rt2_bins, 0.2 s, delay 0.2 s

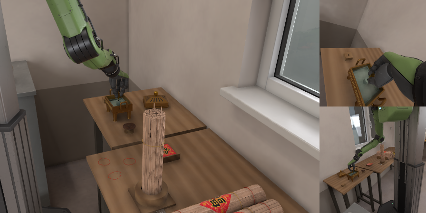R 352 -351 105, 3 0 -100, 91 -40 2, 4, tips 15 37 124, 24 56 126, 5 56 124, -10 43 56. Base. Camera -918 -569 691, 89 2 -45, 4 -100 4

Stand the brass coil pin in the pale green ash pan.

0 128 128 124 129 126 130 255 128 128 128 128 128 128 128 128 128 128 128 128 128 128 128
